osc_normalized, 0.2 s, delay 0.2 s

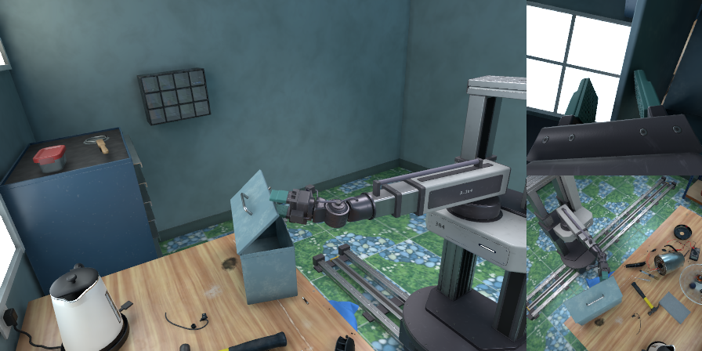R 684 -212 311, 75 -65 15, -11 -34 -93, 50. Base. Camera 1073 586 774, -38 -84 -39, -89 45 -9

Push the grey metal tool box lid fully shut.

[-0.089, -0.160, -0.065, 0.160, -0.001, 0.162, -0.07, 0.000, 0.000, 0.000]
